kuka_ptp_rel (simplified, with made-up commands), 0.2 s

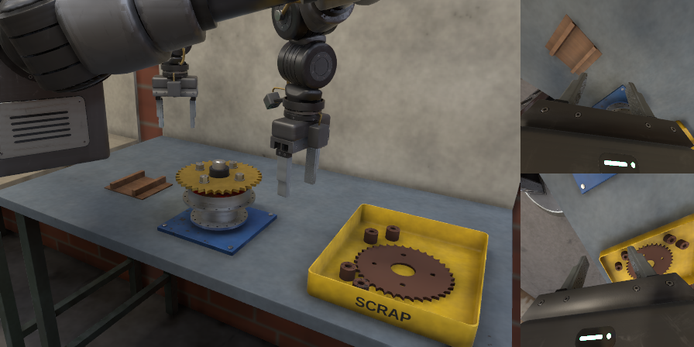R joints 113 41 -117 128 -70 7 71, 425 -273 183, 0 1 -100, 97 23 0, 70. L joints 118 28 -126 126 -58 8 -119, 431 213 183, 0 0 -100, 85 -52 0, 70. Torso joints 751. Base. Camera -54 -786 471, 57 74 -36, 80 -60 3

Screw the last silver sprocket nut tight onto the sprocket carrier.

R: PTP_REL {A1 0.17, A2 1.31, A3 -0.23, A4 -0.61, A5 -0.45, A6 0.18, A7 -1.90}
L: PTP_REL {A1 0.02, A2 0.07, A3 -0.01, A4 0.04, A5 0.00, A6 -0.02, A7 -0.03}
